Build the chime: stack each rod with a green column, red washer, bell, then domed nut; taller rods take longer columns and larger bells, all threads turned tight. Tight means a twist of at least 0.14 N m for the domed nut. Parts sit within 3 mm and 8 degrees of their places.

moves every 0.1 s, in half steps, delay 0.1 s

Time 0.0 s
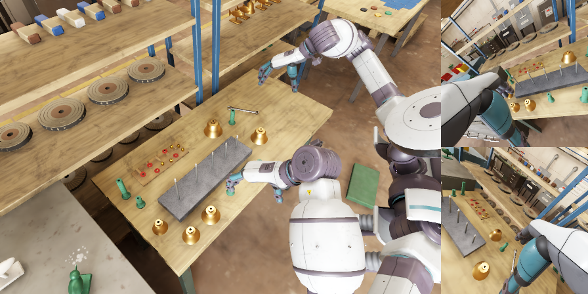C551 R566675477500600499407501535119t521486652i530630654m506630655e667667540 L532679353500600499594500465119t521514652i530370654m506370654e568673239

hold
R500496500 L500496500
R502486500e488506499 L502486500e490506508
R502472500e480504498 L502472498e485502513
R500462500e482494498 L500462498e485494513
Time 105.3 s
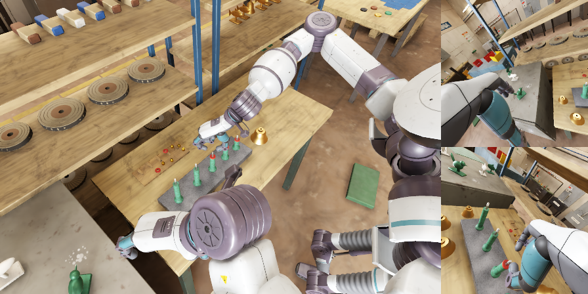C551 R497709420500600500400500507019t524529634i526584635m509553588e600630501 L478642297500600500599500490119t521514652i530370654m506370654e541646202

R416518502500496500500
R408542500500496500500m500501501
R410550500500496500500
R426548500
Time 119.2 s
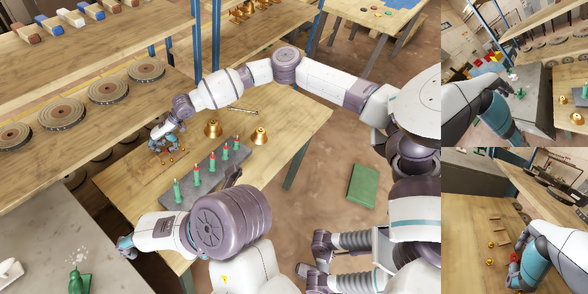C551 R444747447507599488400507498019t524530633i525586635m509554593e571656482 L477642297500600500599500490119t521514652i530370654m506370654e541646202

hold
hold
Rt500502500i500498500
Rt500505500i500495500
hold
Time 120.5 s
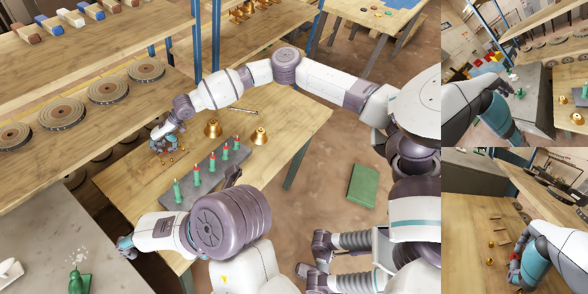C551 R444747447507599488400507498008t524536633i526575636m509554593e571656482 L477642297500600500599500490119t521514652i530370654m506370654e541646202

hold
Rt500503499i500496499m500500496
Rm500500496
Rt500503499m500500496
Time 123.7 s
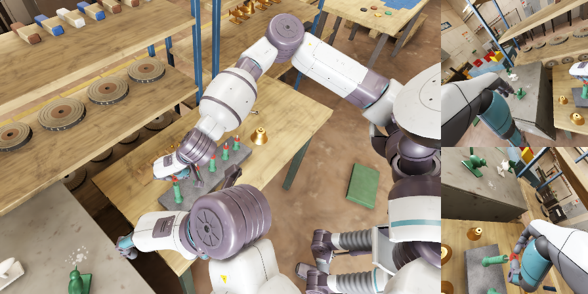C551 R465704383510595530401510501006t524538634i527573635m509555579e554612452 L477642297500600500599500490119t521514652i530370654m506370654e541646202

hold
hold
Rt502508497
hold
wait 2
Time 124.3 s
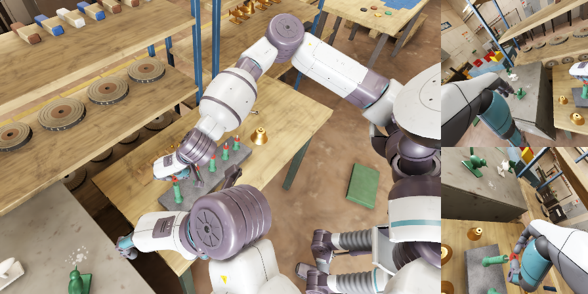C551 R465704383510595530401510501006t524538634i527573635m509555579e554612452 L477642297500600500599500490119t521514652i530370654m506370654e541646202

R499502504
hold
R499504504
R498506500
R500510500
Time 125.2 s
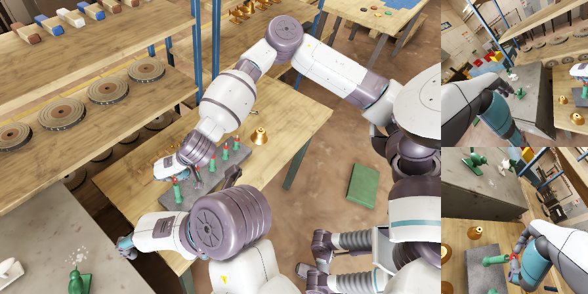C551 R465707383510595530401510501006t524538634i527573635m509555579e553613452 L477642297500600500599500490119t521514652i530370654m506370654e541646202

R500514500
R500514500
R500512500
R500512500
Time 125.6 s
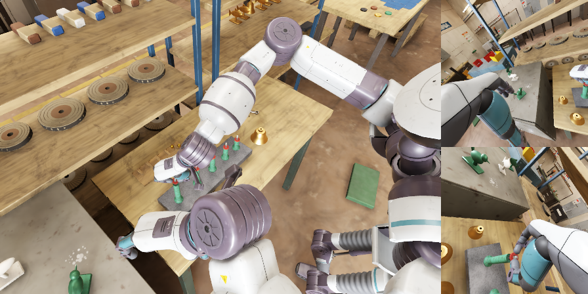C551 R465709383510595530401510501006t524538634i527573635m509555579e553615452 L477642297500600500599500490119t521514652i530370654m506370654e541646202

R500512500
R500514500
R500514500
R500514500
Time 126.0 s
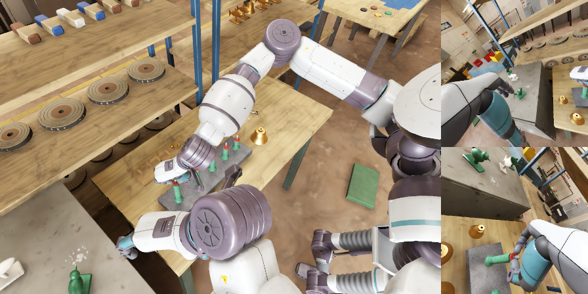C551 R465712383510595530401510501006t524538634i527573635m509555579e552616452 L478642297500600500599500490119t521514652i530370654m506370654e541646202

hold
R500500500
hold
hold
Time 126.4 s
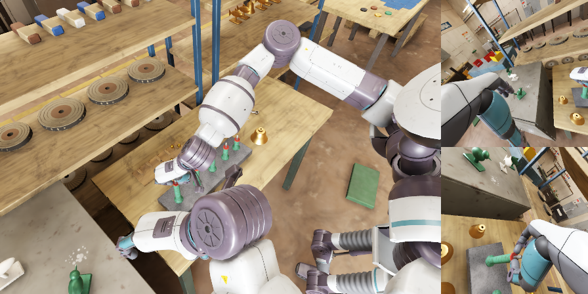C551 R465713383510595530401510501006t524538634i527573635m509555579e552617452 L478642297500600500599500490119t521514652i530370654m506370654e541646202

hold
hold
hold
Rt502506497i500497499
Rt501503499i500499500
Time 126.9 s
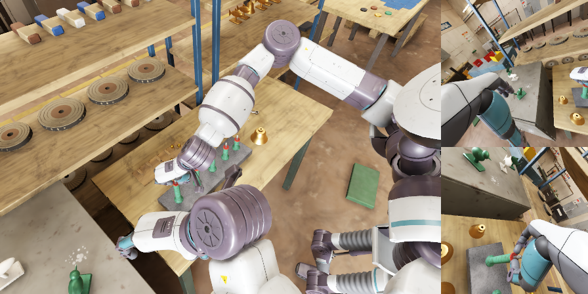C551 R465713383510595530401510501006t524538634i527573635m509555579e552617452 L477642297500600500599500490119t521514652i530370654m506370654e541646202

Rt500499500i501500500
R500498500i500501500
R500490500t500499500
R500476500t500499500i499501500
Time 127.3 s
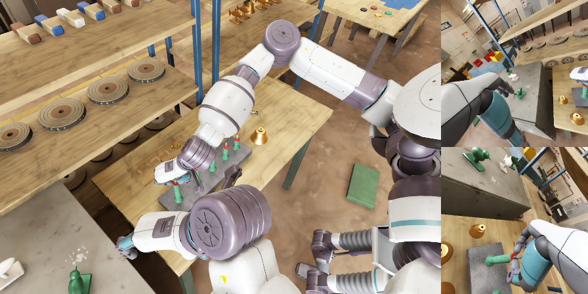C551 R465712383510595530401510501007t524537634i527574635m509555579e552617452 L477642297500600500599500490119t521514652i530370654m506370654e541646202

R498454498498500502500t500497500i500503500
R497438495496500501500t500495500i499508500m500499506
R494444490491500502500t500493500i499510500m500500507
R491468484485502505500t500496500m500500507
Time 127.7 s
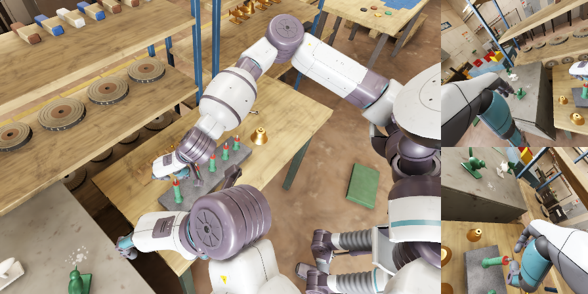C551 R464702382509596528400509501013t524533634i526579635m509554582e554613453 L477642297500600500599500490119t521514652i530370654m506370654e541646202

R487508477478502507500t500499499m500500507
R482538471474502508500m500499506
R481556473472502508500m500500505
R483552476474502508500
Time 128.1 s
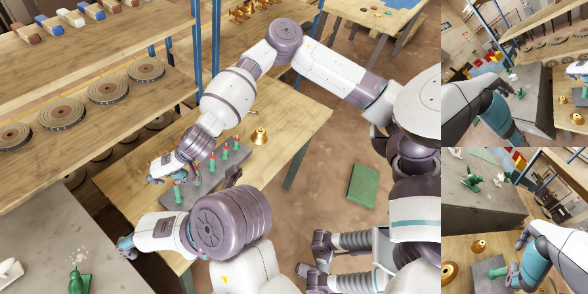C551 R461705376504599512400504501018t524531633i526585635m509554591e555617457 L478642297500600500599500490119t521514652i530370654m506370654e541646202

R490540481482500508500
R494524488488500506500
R499512494
hold
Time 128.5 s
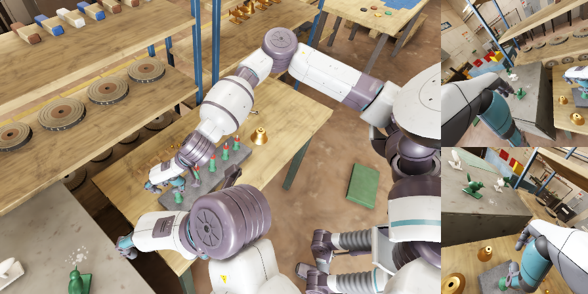C551 R459712373500600501400500501018t524531633i526585635m509555593e554626460 L477642297500600500599500490119t521514652i530370654m506370654e541646202

R500502500
hold
hold
hold
Rt500499501i499502502m500500501
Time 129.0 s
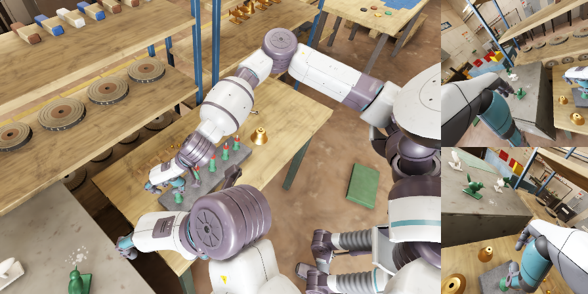C551 R459713373500600500400500501018t524531633i526585635m509555593e554627460 L477642297500600500599500490119t521514652i530370654m506370654e541646202

Rt501493509i499511512m499501514
Rt501477519i501527519m498512538
Rt501464518i504537515m499547556
Rt500468510i506528506m501571545
Rt497479501i507513500m502553523
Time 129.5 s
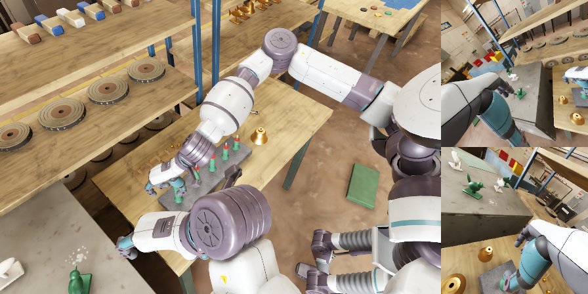C551 R459713373500600500400500501061t525509651i526613655m507567633e554627460 L477642297500600500599500490119t521514652i530370654m506370654e541646202

Ri505506499m502530502
Rt497494498m501513499
hold
hold
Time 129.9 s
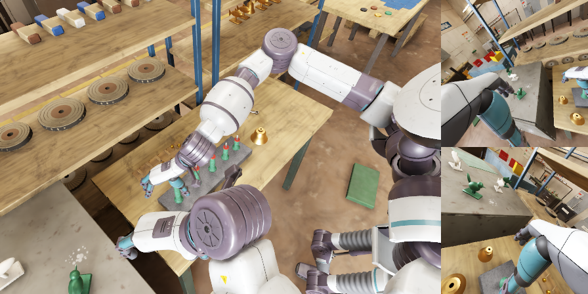C551 R459713373500600500400500501118t522488652i533628654m509625654e554627460 L477642297500600500599500490119t521514652i530370654m506370654e541646202

Rt500499500
hold
hold
hold
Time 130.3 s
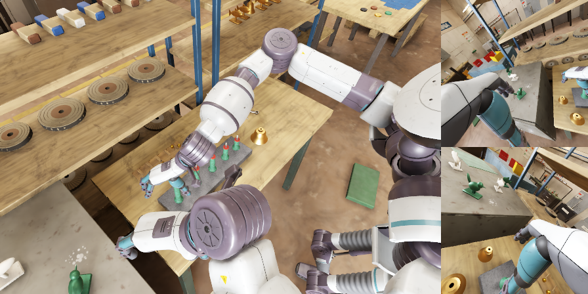C551 R459713373500600500400500501119t522486652i533628654m509630654e554627460 L477642297500600500599500490119t521514652i530370654m506370654e541646202

R497504495500504500500t500509501i501497500m500496500
R494510490500506500500t500512501i501493500m500493500e491500486
R488522479500512500500t500513501i500491500m500490500e480504469
R482530469500518500500t500510500i500493499m500489500
R483534465500518500500t500510500i500493499m500489500
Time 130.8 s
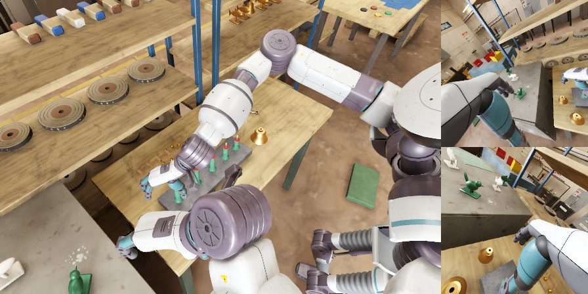C551 R457715371500600500400500506103t522497653i534619655m509623654e552627457 L478642297500600500599500490119t521514652i530370654m506370654e541646202

R484530470500516500500t500511500i500492499m500489500
R487522477502514500500t500511500i500490500m500489500
R489518483502512502500t500511500i500490500m500489500
R489522477500514502500t500504500i500489500m500489500
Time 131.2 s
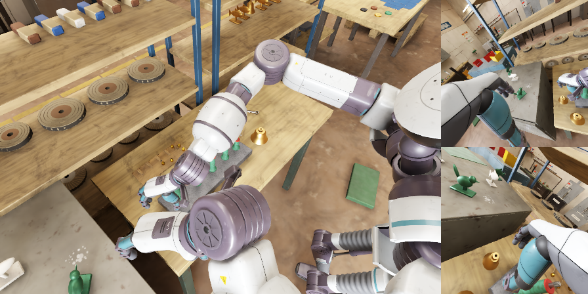C551 R454721364501600500402501519079t522510653i533609654m509609654e547631448 L477642297500600500599500490119t521514652i530370654m506370654e541646202

R484530472500518500500t500503500i500495500m500495500
R483534467500518500500t500502500i500496500m500496500
R482530469502516500500i500499500m500499500
R488520479502512500500t500499500
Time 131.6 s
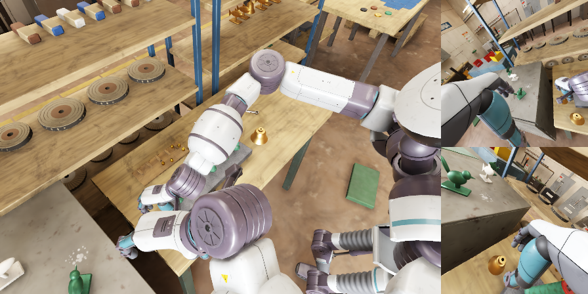C551 R451727359501600500405501530064t522516653i533600655m509600654e542636439 L478642297500600500599500490119t521514652i530370654m506370654e541646202

R494512488500508500500t500499500
R498506498500504502500t500504500i500498500m500498500
R500502498t500501500i500499500m500499500
Rt500503500i500499500m500499500
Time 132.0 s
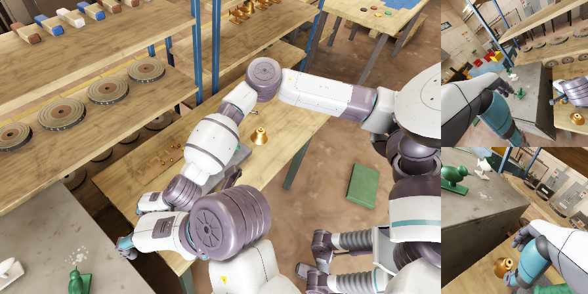C551 R449730356500600500407500536062t522517653i533599654m509599654e540639434 L477642297500600500599500490119t521514652i530370654m506370654e541646202

Rt500499500
hold
hold
hold
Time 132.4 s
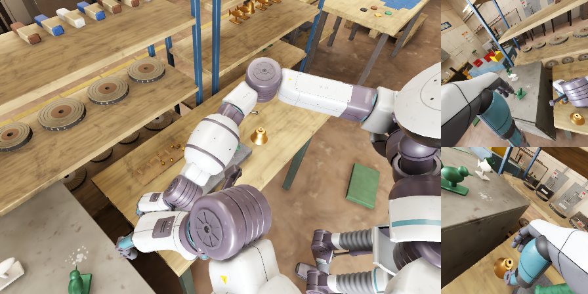C551 R449730356500600500407500536060t522518653i533598655m509598654e540639434 L477642297500600500599500490119t521514652i530370654m506370654e541646202

R500512500t500503500i500497500m500497500
R498524500t500505500i500495500m500495500
R498542500
R498550500t499504500i500495500m500495500
R500546500t499504500i500495500m500495500
